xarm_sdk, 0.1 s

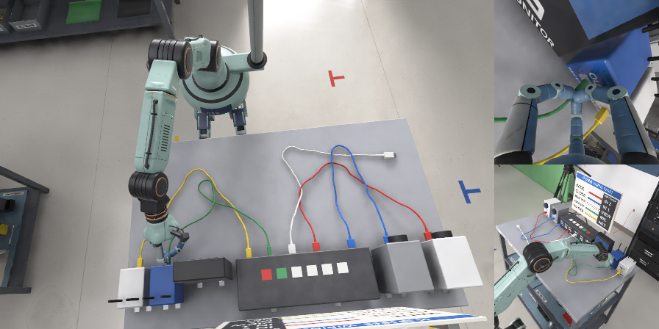R 731 -119 42, 62 -3 -79, 35 -89 31, 1, tips 0 -11 133, 3 1 129, -10 6 134. Base. Camera 846 165 948, -39 -3 -92, 8 99 -7
arm.set_servo_cartesian([730.9, -118.8, 41.8, 158.8, -32.6, 33.3])
arm.set_gripper_position(6)
arm.move_thumb(0.0, -11.1, 133.2)
arm.move_index(3.0, 1.4, 129.4)
arm.move_middle(-9.6, 5.5, 134.1)
base.move(0.0, 0.0, 0.0)

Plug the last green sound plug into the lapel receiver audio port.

arm.set_servo_cartesian([732.2, -119.9, 40.8, 158.6, -32.7, 33.3])
arm.set_gripper_position(0)
arm.move_thumb(0.0, -6.6, 129.7)
arm.move_index(3.6, 2.4, 128.4)
arm.move_middle(-3.1, 1.5, 128.1)
base.move(-0.1, 0.2, 0.0)
